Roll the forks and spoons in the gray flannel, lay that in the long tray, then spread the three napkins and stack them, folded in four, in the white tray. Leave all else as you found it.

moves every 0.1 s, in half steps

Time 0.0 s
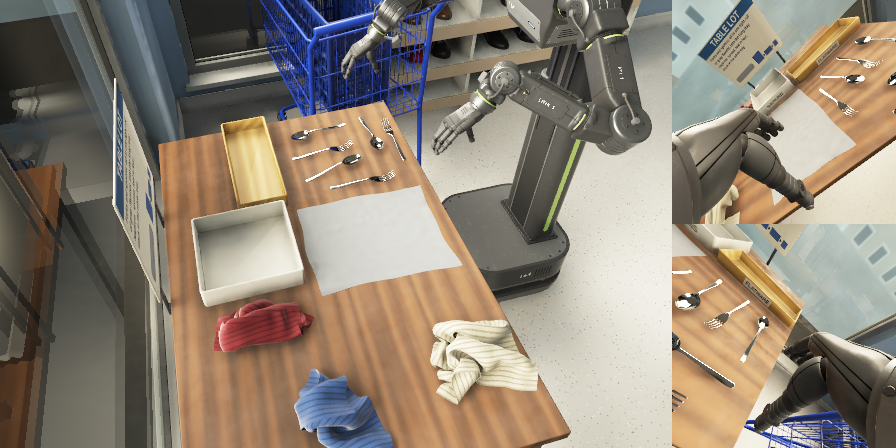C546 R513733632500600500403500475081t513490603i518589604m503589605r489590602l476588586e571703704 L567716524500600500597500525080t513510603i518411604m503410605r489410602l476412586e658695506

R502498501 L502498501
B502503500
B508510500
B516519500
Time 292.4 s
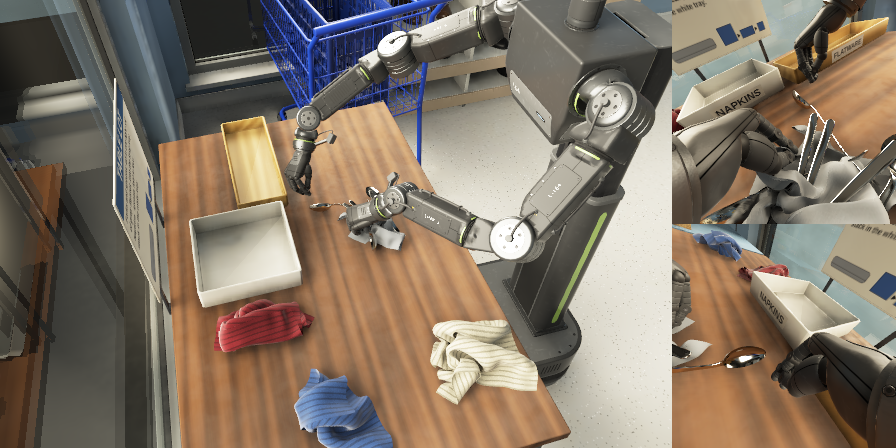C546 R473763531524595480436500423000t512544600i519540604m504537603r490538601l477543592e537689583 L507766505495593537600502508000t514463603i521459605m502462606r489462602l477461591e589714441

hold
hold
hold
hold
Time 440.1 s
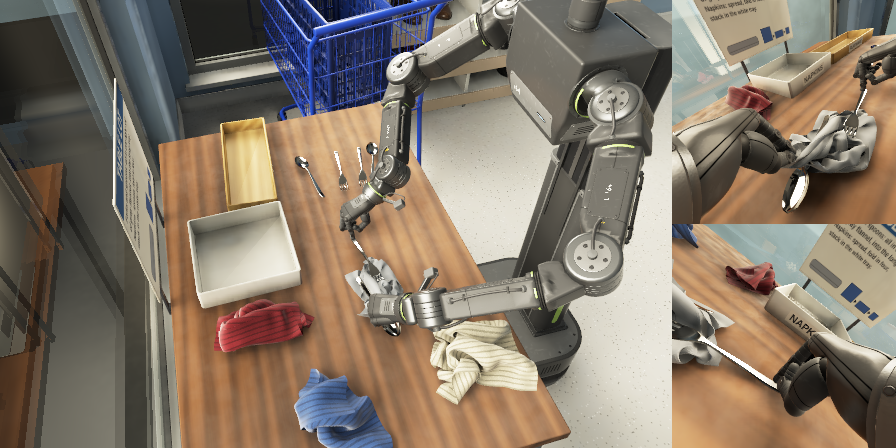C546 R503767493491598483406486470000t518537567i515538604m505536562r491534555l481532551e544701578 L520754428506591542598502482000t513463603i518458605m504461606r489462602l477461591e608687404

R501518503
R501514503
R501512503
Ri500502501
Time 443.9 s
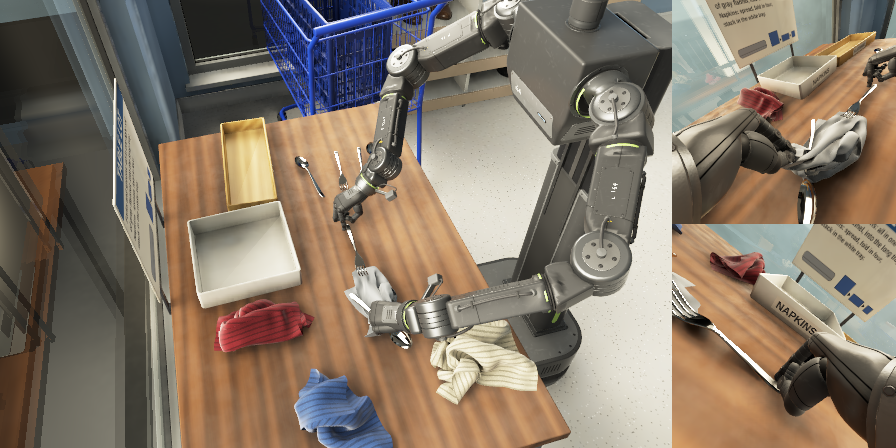C546 R499769503490598482406485470000t518537567i514543605m505536562r491534555l481532551e544700586 L521748419506591542598502482000t513463603i518458605m504461606r489462602l477461591e609684402

R499506510
R498506518i499504500
R497506528i499504500
R497506535i499504500
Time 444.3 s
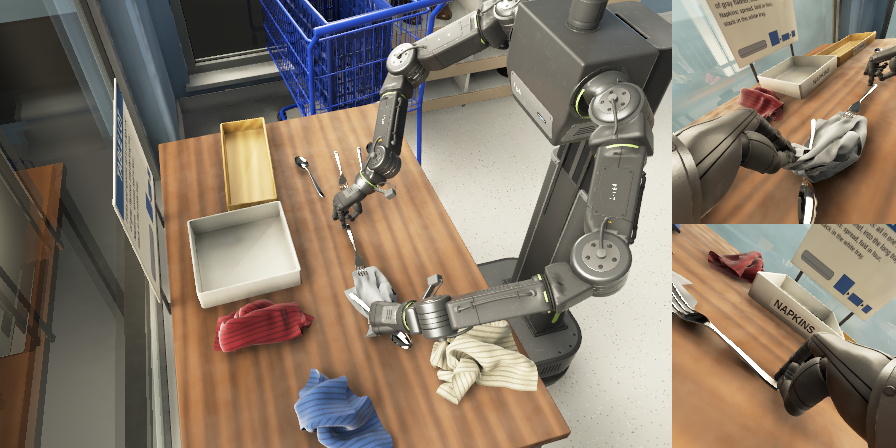C546 R498769505490598482406485470000t518537567i514543605m505536562r491534555l481532551e544700587 L520748419506591542598502482000t513463603i518458605m504461606r489462602l477461591e609684402

R496506539i499504500
R494508542i499504500e500490525
R493508548
R492508556
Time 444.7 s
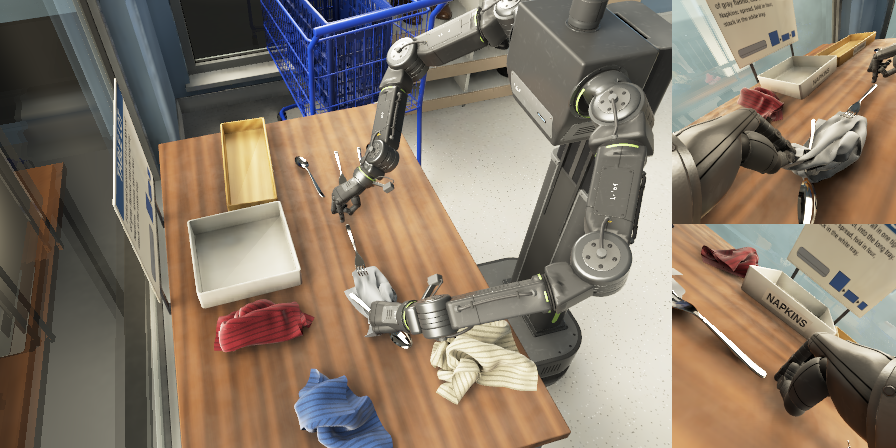C546 R497769511490598482406485470000t518537567i514542605m505536562r491534555l481532551e544699592 L521748419506591542598502482000t513463603i518458605m504461606r489462602l477461591e610684402

R490506562
R489506566
R489506566
R488508568
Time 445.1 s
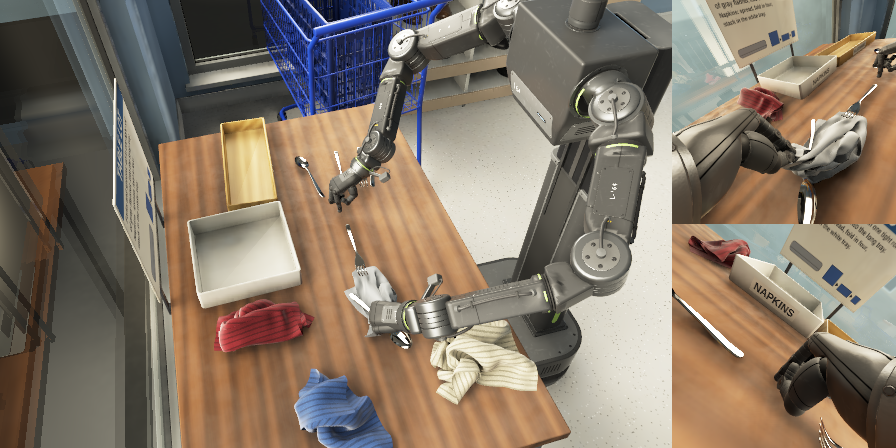C546 R496769521490598482406485470000t518537567i514542605m505536562r491534555l481532551e546697599 L520748419506591542598502482000t513463603i518458605m504461606r489462602l477461591e609684402

R488508568
R488508568e508482539
R488508568i499505501
R488508570
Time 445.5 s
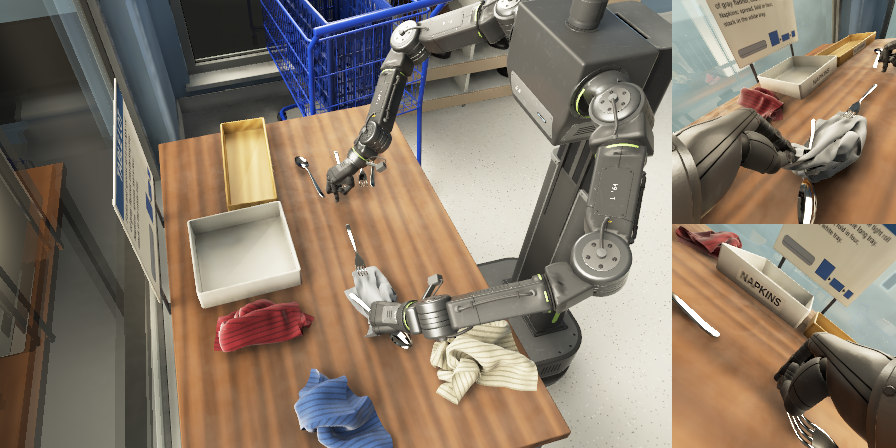C546 R494769531490598482406485470000t518537567i514542605m505536562r491534555l481532551e548694606 L521748419506591542598502482000t513463603i518458605m504461606r489462602l477461591e609684402

R486508573
R488508576
R487508578
R485508577
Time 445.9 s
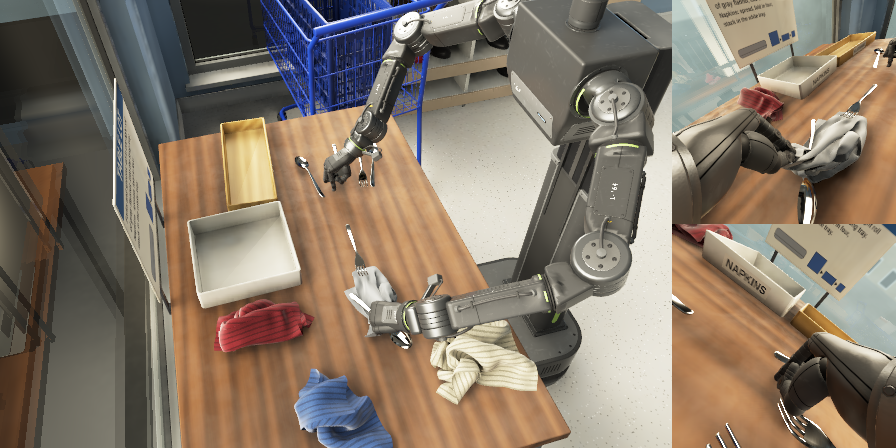C546 R491769542490598482406485470000t518538567i514542605m505536562r491534555l481532551e550691613 L521748419506591542598502482000t513463603i518458605m504461606r489462602l477461591e609684402

R485508579t499499501
R485508579
R485508579i499505501
R485508579e509478524
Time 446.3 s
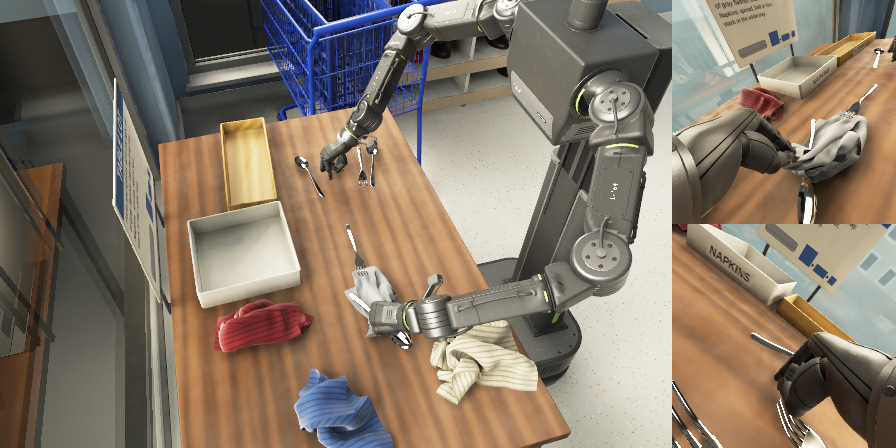C546 R489769554490598482406485470000t517537568i514542605m505536562r491534555l481532551e553688618 L521748419506591542598502482000t513463603i518458605m504461606r489462602l477461591e609684402

R485508579
R484508581
R485508577
R485508577
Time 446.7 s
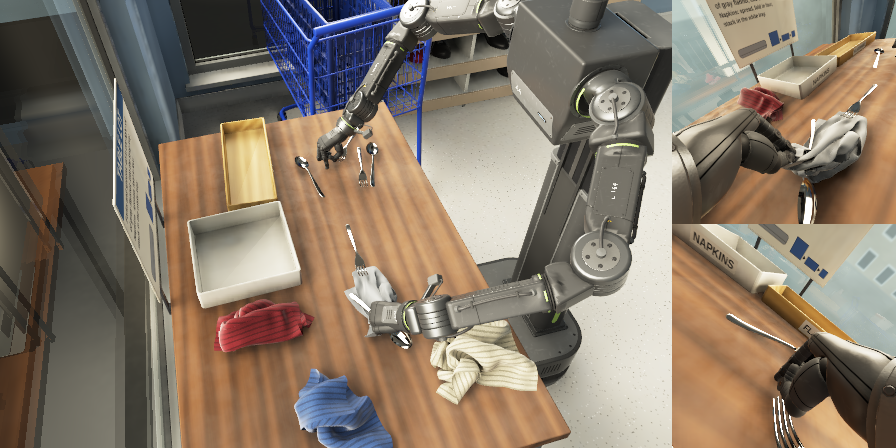C546 R486769566490598482406485470000t517537568i514542605m505536562r491534555l481532551e555685623 L521748419506591542598502482000t513463603i518458605m504461606r489462602l477461591e609684402

R484508573
R488508563t501500500
R490508549
R496508532i499506501
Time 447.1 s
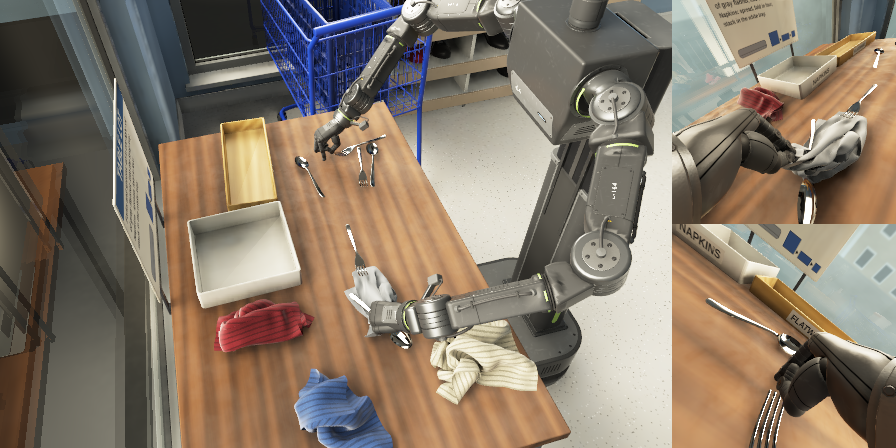C546 R484769575490598482406485470000t518537568i514542605m505536562r491534555l481532551e556683625 L520748419506591542598502482000t513463603i518458605m504461606r489462602l477461591e609684402

Ri499506501
Ri499506501
Ri499505501
Rt499500500
hold
R503506505
R503500505
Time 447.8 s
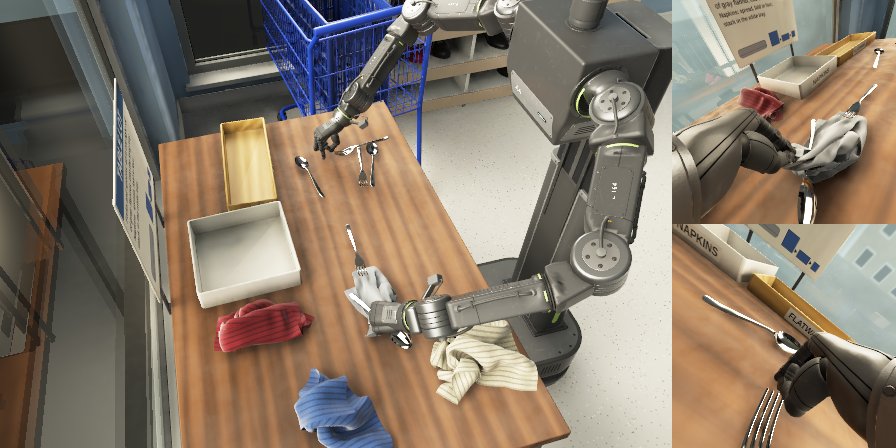C546 R484769576490598482406485470000t517537568i514543605m505536562r491534555l481532551e556682625 L520748419506591542598502482000t513463603i518458605m504461606r489462602l477461591e609684402

R503492505i498505500
R501478503
R503464497i499504500
R504452493i500498500
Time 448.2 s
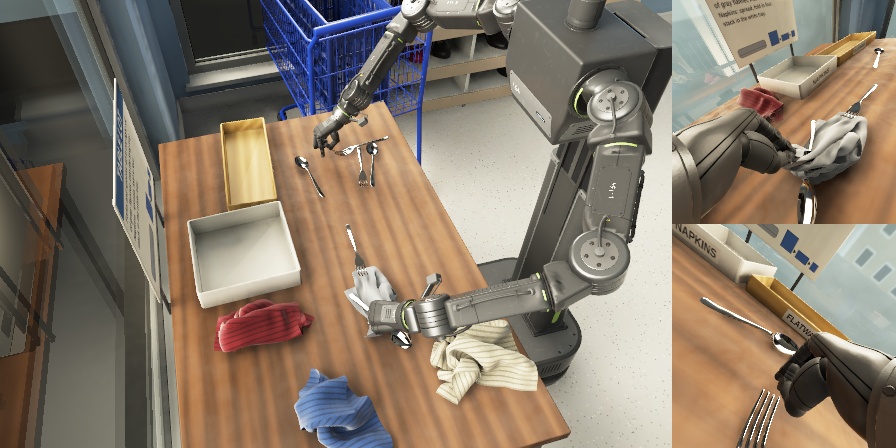C546 R484766577491598482406486470000t517537568i514544606m505536562r491534555l481532551e557680626 L520748419506591542598502482000t513463603i518458605m504461606r489462602l477461591e609684402

R508448484i501497499
R511454466501500498500
R514464444i500498500
R518474420503502499500i500498500e474496477
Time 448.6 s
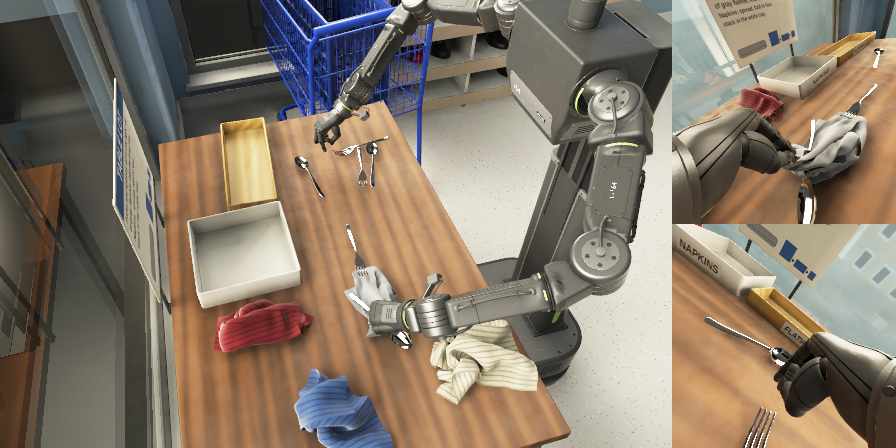C546 R485759572491598483405486471000t517537568i515541605m505536562r491534555l481532551e556675628 L520748419506591542598502482000t513463603i518458605m504461606r489462602l477461591e609684402

R522484400504502499500i500499500
R524490388505502497500
R527492380505502497500
R527494378503504497500
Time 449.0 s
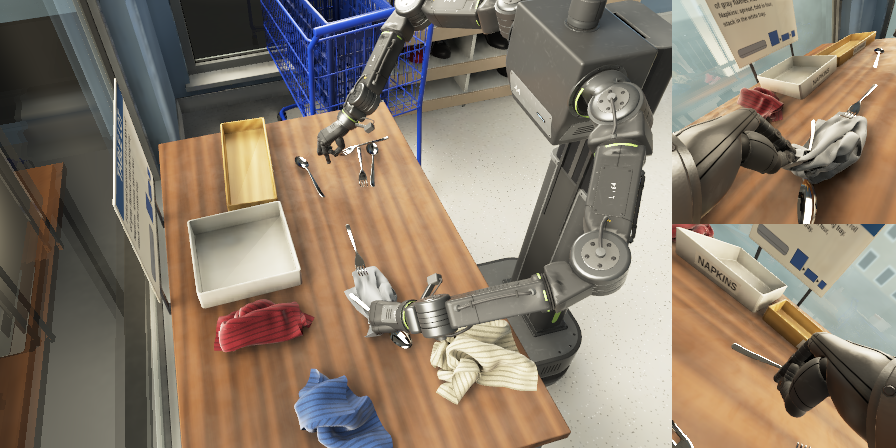C546 R488757554492599485405488471000t517537568i515540605m505536562r491534555l481532551e550677621 L520748419506591542598502482000t513463603i518458605m504461606r489462602l477461591e610684402

R529494379505504497500e456524429
R529494379e455522420
R529494379505502497500e457520414
R527494378e460522409
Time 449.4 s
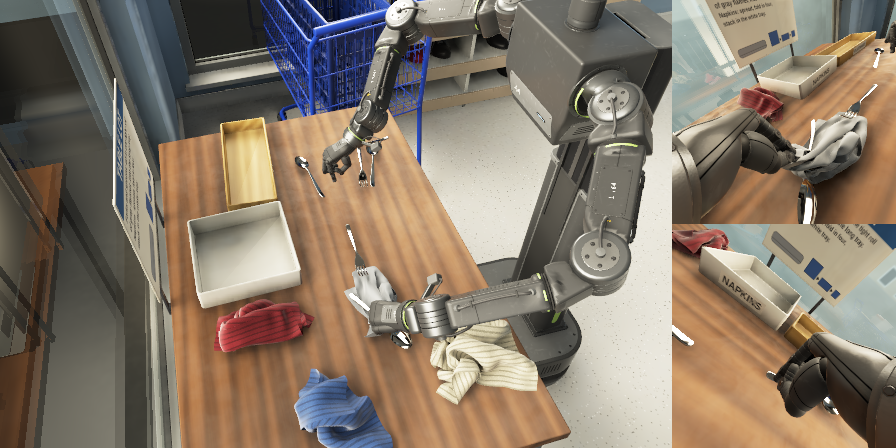C546 R492756534493599488404490473000t517537568i515540605m505536562r491534555l481532551e543681609 L520748419506591542598502482000t513463603i518458605m504461606r489462602l477461591e610684402

R525494384505504497500e465522407
R524494394e471518410
R521494410
R517494434503502499500
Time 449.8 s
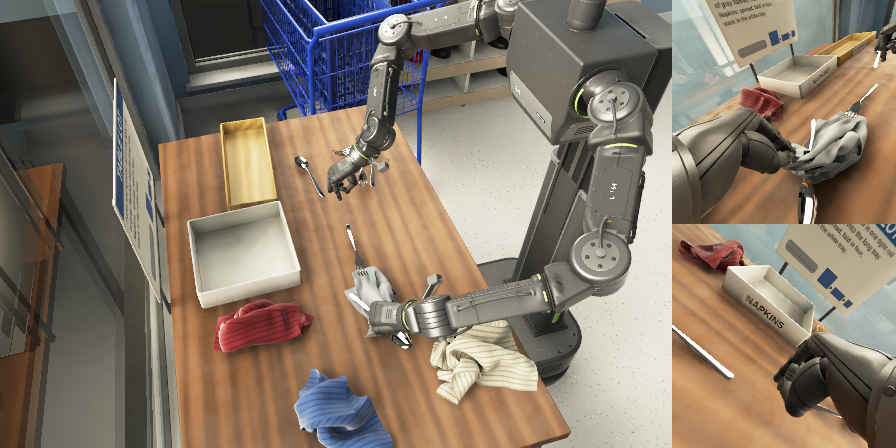C546 R496755516494599491404492474000t517537568i515540605m505536562r491534555l481532551e538684595 L520748419506591542598502482000t513463603i518458605m504461606r489462602l477461591e610684402

R512496458
R507498479
hold
hold
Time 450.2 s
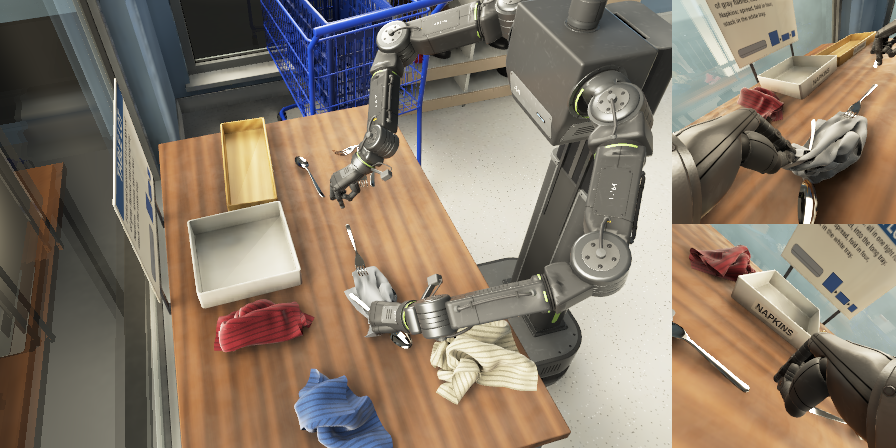C546 R497755510495600492403493475000t517537568i515540605m505536562r491534555l481532551e537685589 L520748419506591542598502482000t513463603i518458605m504461606r489462602l477461591e610684402

hold
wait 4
R504500495
R508500482
R513504460501500498500
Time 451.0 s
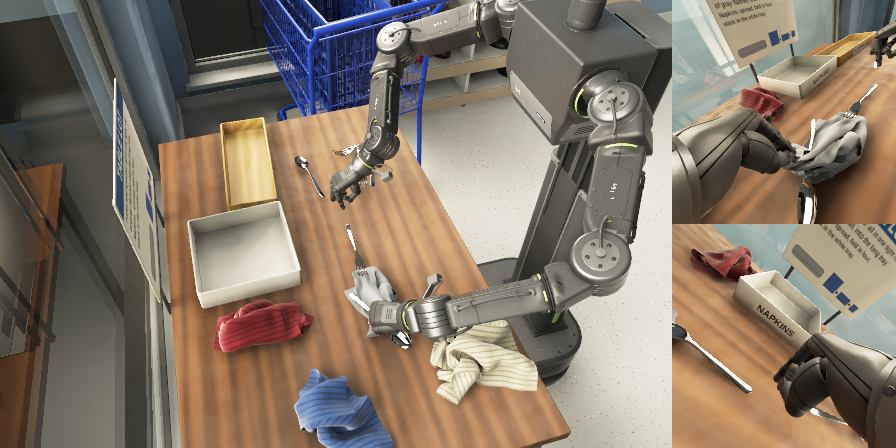C546 R498755508495600491403493475000t517537568i515540605m505536562r491534555l481532551e537686589 L520748419506591542598502482000t513463603i518458605m504461606r489462602l477461591e610684402

R519506443
R522508427501500496500e496510429
R524508421501500496500e498510423
R525506418501500496500e500510418
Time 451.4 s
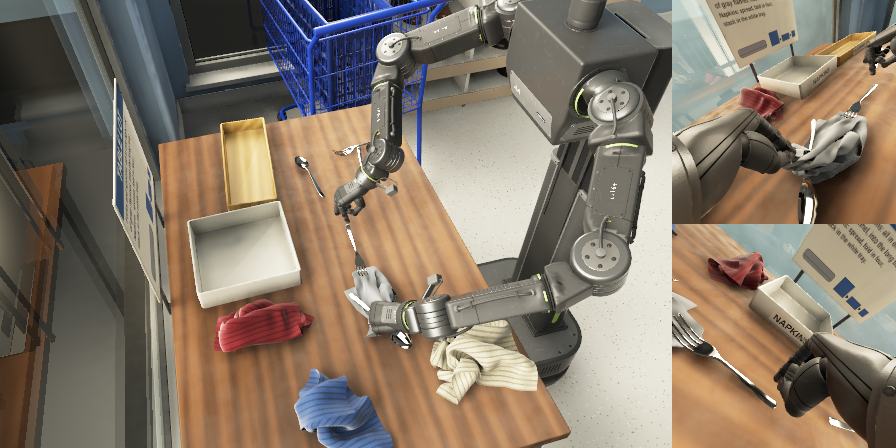C546 R501757496497600492403495475000t517537568i515540605m505536562r491534555l481532551e536687578 L520748419506591542598502482000t513463603i518458605m504461606r489462602l477461591e610684402

R527508418499500496500e506514418
R527508418499500496500e510514417
R527508418e515512416
R526508422501500496500
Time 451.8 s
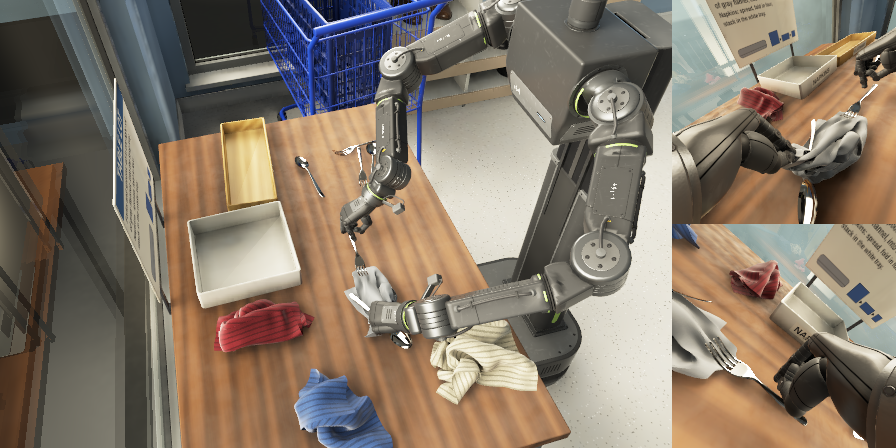C546 R505758482500600493403498475000t517537568i515540605m505536562r491534555l481532551e537690565 L520748419506591542598502482000t513463603i518458605m504461606r489462602l477461591e610684402

R523508430
R517512449
R513516468
R507520485
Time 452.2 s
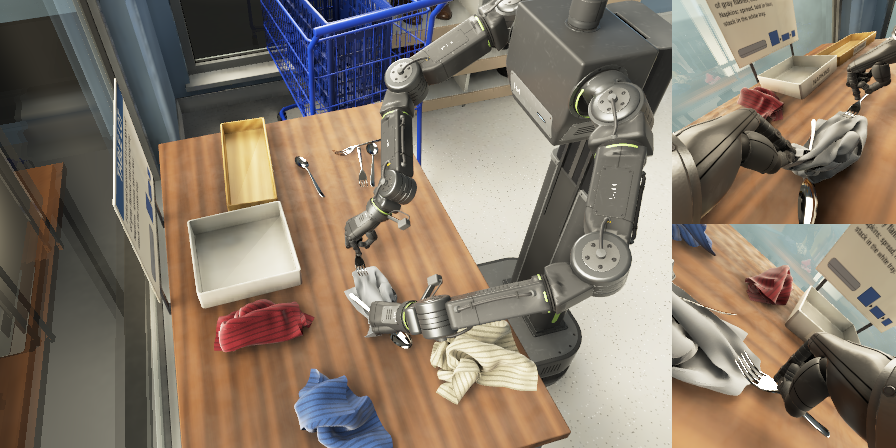C546 R508761473501600493403499475000t517537568i515540605m505536562r491534555l481532551e540692554 L520748419506591542598502482000t513463603i518458605m504461606r489462602l477461591e610684402

R504522495
R502522501
R501522503
R501522503
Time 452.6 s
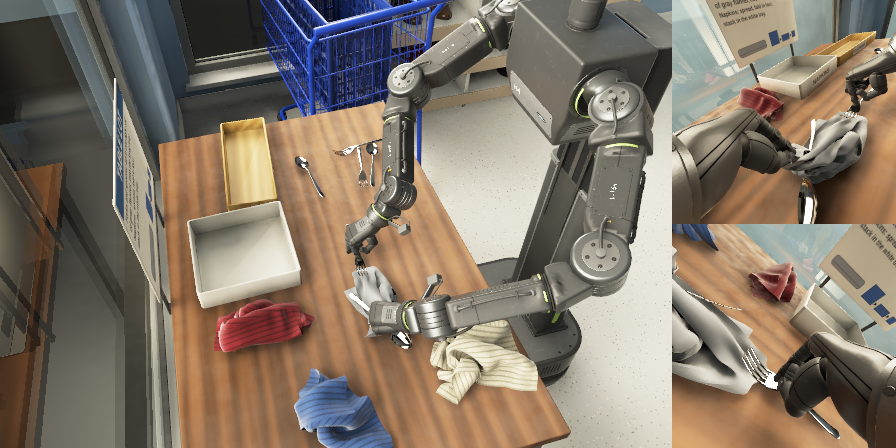C546 R508765473501600493403499475000t517537568i515540605m505536562r491534555l481532551e542694553 L520748419506591542598502482000t513463603i518458605m504461606r489462602l477461591e610684402

R501520503
R501516503
R501512503
hold
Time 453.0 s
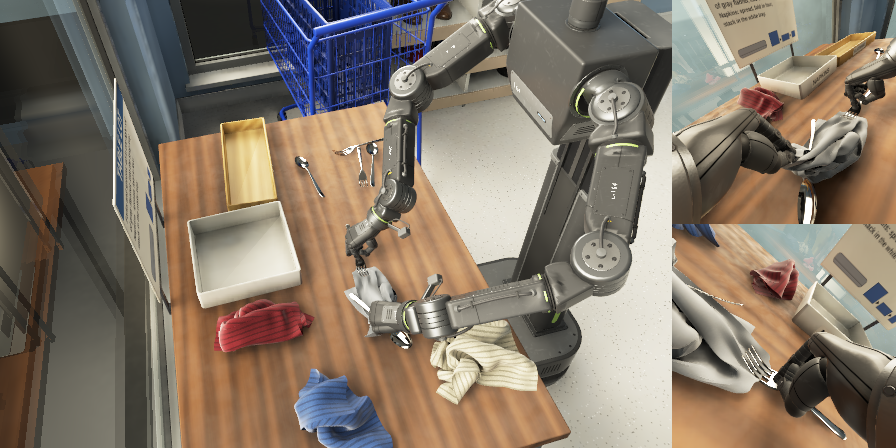C546 R508767473501600493403499475000t517537568i515538604m505536562r491534555l481532551e543695552 L520748419506591542598502482000t513463603i518458605m504461606r489462602l477461591e610684402

hold
R501506503501500498500
Ri499504501
Ri499505502
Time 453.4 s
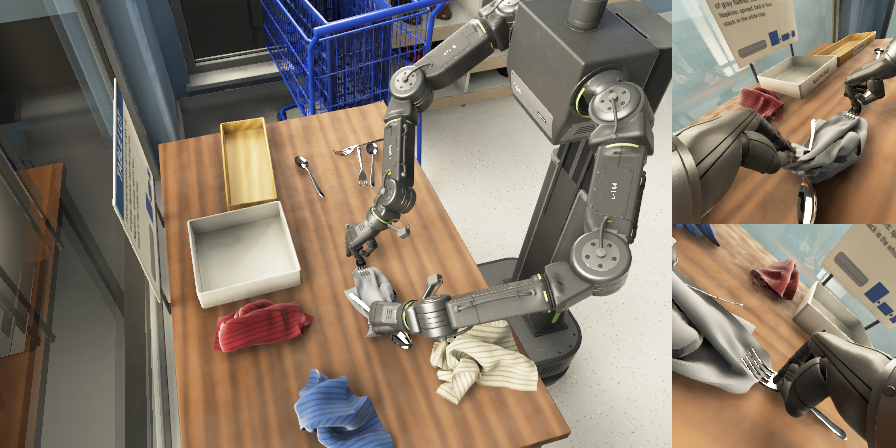C546 R508767473501600493403500475000t517537568i515537603m505536562r491534555l481532551e543695551 L520748419506591542598502482000t513463603i518458605m504461606r489462602l477461591e609684402

Ri499504501
R502506507
R501506511i499505502
R499506516
R498506527i499506502
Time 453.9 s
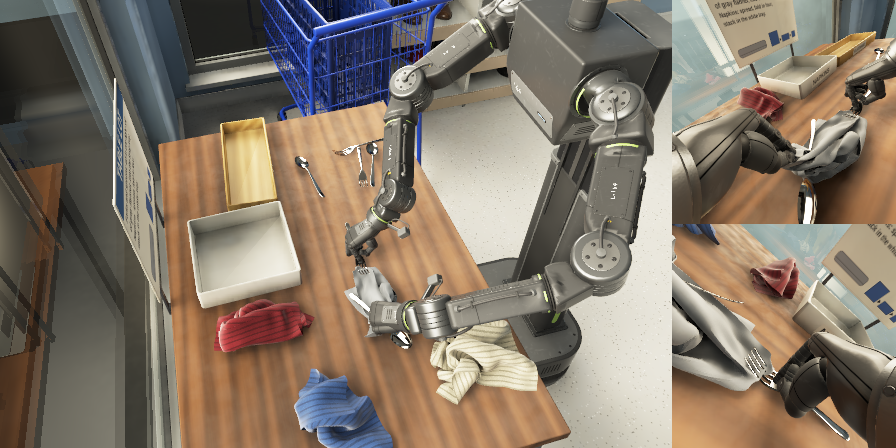C546 R508767473501600493403500475000t517536568i515537604m505536562r491534555l481532551e543695552 L520748419506591542598502482000t513463603i518458605m504461606r489462602l477461591e609684402

R495504534i499507502e489496528
R495504540e487494532
R491504546
R491504552i498507502
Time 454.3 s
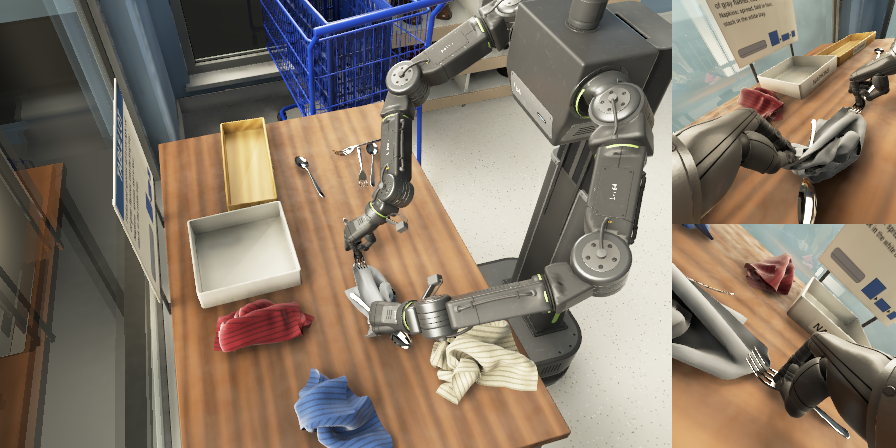C546 R507767478501600493403499475000t517537568i515539604m505536562r491534555l481532551e541694557 L520748419506591542598502482000t513463603i518458605m504461606r489462602l477461591e610684402

R489504558
R487504565i498508502
R485504571
R484504575
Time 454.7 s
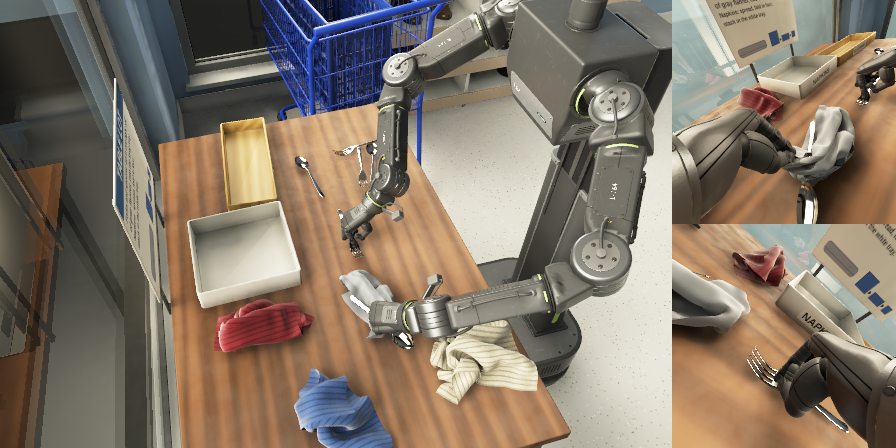C546 R505767488501600493403499475000t517537568i514541605m505536562r491534555l481532551e539694566 L520748419506591542598502482000t513463603i518458605m504461606r489462602l477461591e609684402

R483504577i499507502e492490563
R481504578e493486561
R480506580e495486561
R482506580i499504501e499488561
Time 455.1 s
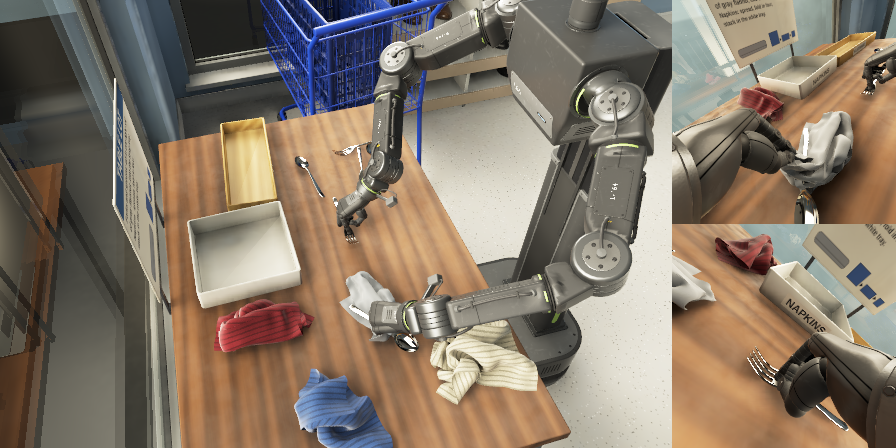C546 R502767500501600493403499475000t517537568i514543606m505536562r491534555l481532551e538692577 L521748419506591542598502482000t513463603i518458605m504461606r489462602l477461591e610684402

R482506580e501490559
R482508580e504490558
R483508578e505488556
R485508579i499503501
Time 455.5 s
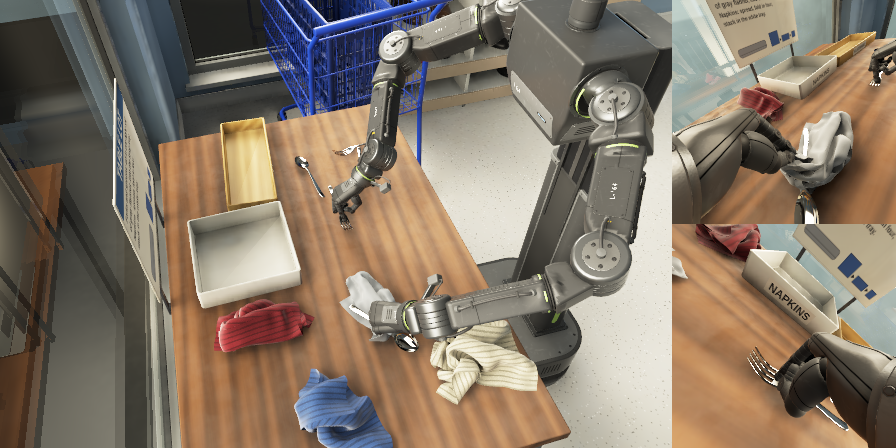C546 R499767512501600493403499475000t517537568i514543605m505536562r491534555l481532551e538690587 L520748419506591542598502482000t513463603i518458605m504461606r489462602l477461591e609684402

R485508579i499502500
R482506580
R483506578i499502500
R483506577i499504501
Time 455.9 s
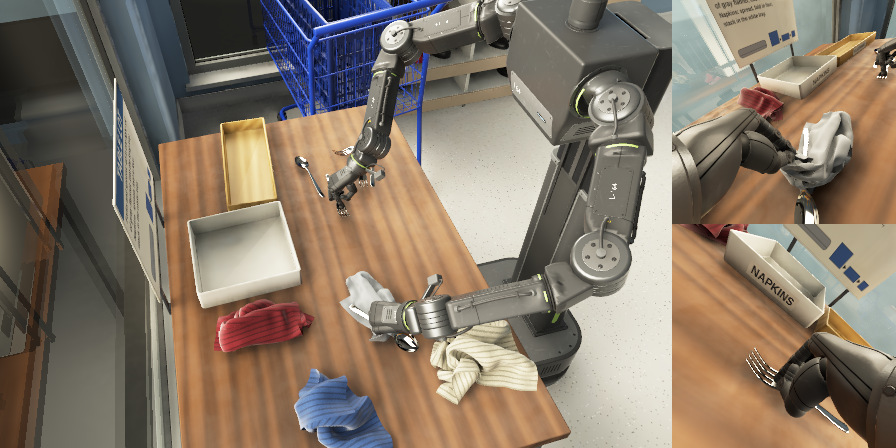C546 R496767524501600493403499475000t517537568i515539604m505536562r491534555l481532551e540688597 L520748419506591542598502482000t513463603i518458605m504461606r489462602l477461591e609684402

R486504569e510486541
R490504556e507486530
R493504540
hold
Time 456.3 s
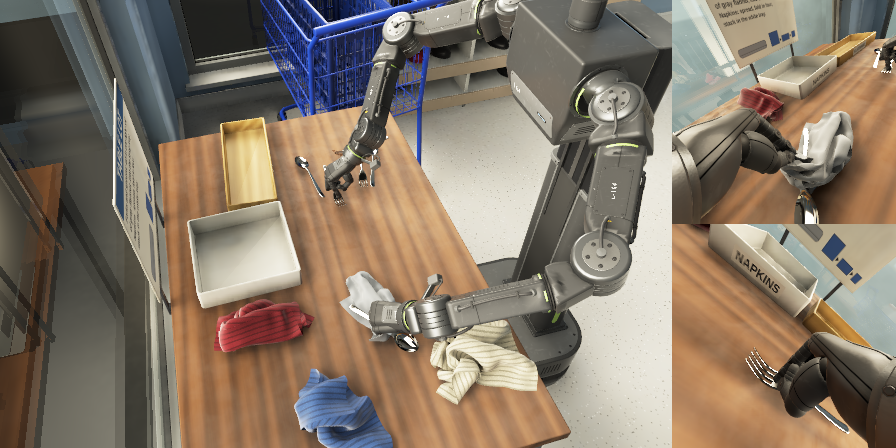C546 R494767533501600493403499475000t517537568i515539604m505536562r491534555l481532551e542685603 L520748419506591542598502482000t513463603i518458605m504461606r489462602l477461591e609684402

Ri499506502
R500504506
hold
hold
R501500504i499506501
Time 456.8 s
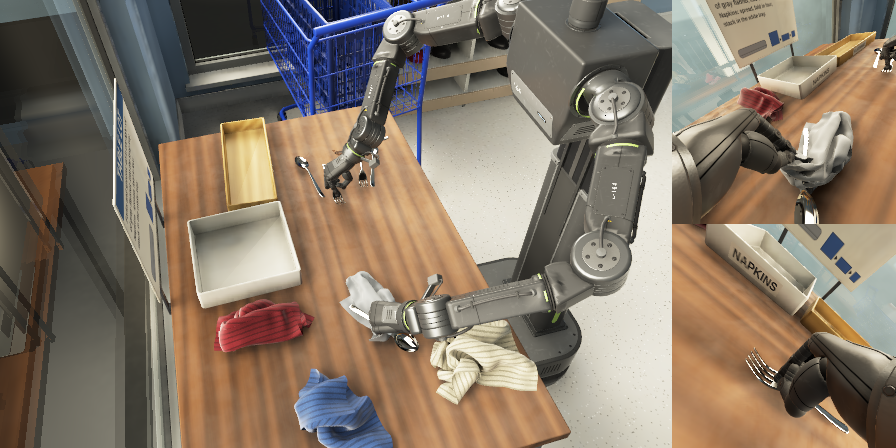C546 R493767534501600493403500475000t517537568i515540604m505536562r491534555l481532551e542685603 L520748419506591542598502482000t513463603i518458605m504461606r489462602l477461591e609684402

R501494503
R502480501
R503466497i499506501
R505454491i500501500
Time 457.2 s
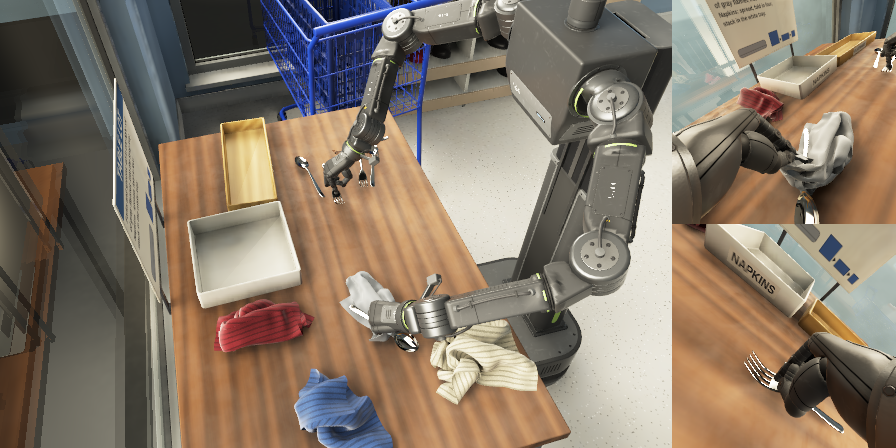C546 R494764534501600493403500475000t517537568i514542605m505536562r491534555l481532551e542684604 L520748419506591542598502482000t513463603i518458605m504461606r489462602l477461591e609684402

R509448480500498500500i500499500
R512450462500496500500
R517454442498494499500e480484470
R521460418498490499500e476490452
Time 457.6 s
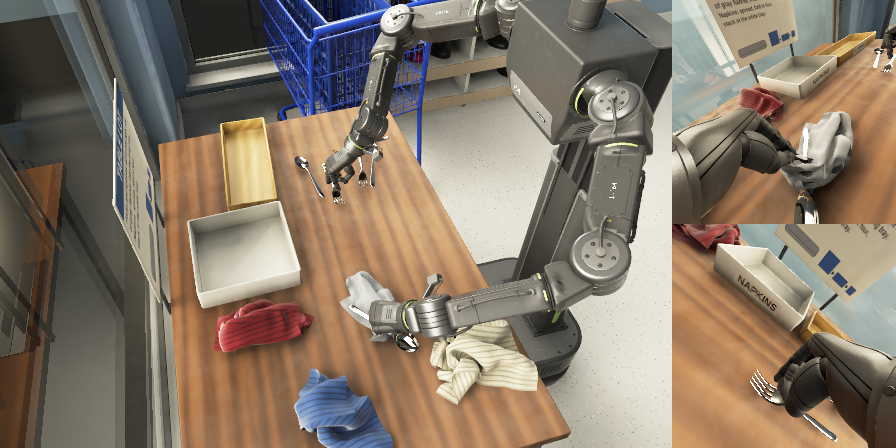C546 R495756527502600493404500473000t517537568i514541605m505536562r491534555l481532551e540681603 L520748419506591542598502482000t513463603i518458605m504461606r489462602l477461591e610684402

R526466401498488499500e473494434
R528468389498488499500i500499500e473498422
R529468385498488499500
R530468384498488499500
